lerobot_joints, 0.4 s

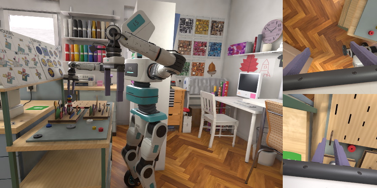R joints 91 69 -86 77 -94 90 -59, 500 -514 159, 8 -4 -100, -91 40 -9, 24. L joints 107 65 -85 87 97 -111 24, 456 420 289, 0 0 -100, 0 -100 0, 128. Torso joints 388. Base. Camera 712 1050 416, -53 -83 -17, -85 53 4
{"right_j1.pos": 90.6, "right_j2.pos": 69.0, "right_j3.pos": -86.3, "right_j4.pos": 76.6, "right_j5.pos": -93.6, "right_j6.pos": 89.7, "right_j7.pos": -58.9, "right_grip.pos": 19, "left_j1.pos": 107.4, "left_j2.pos": 65.0, "left_j3.pos": -85.3, "left_j4.pos": 87.1, "left_j5.pos": 96.7, "left_j6.pos": -110.8, "left_j7.pos": 23.6, "left_grip.pos": 100, "t1.pos": 388.0, "forward.pos": 0.0, "left.pos": 0.0, "turn_left.pos": 0.0}

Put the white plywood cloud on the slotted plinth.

{"right_j1.pos": 89.7, "right_j2.pos": 68.8, "right_j3.pos": -86.5, "right_j4.pos": 76.3, "right_j5.pos": -93.6, "right_j6.pos": 88.9, "right_j7.pos": -58.9, "right_grip.pos": 19, "left_j1.pos": 107.4, "left_j2.pos": 65.0, "left_j3.pos": -85.3, "left_j4.pos": 87.0, "left_j5.pos": 96.7, "left_j6.pos": -110.8, "left_j7.pos": 23.6, "left_grip.pos": 100, "t1.pos": 387.9, "forward.pos": 0.0, "left.pos": 0.0, "turn_left.pos": 0.0}
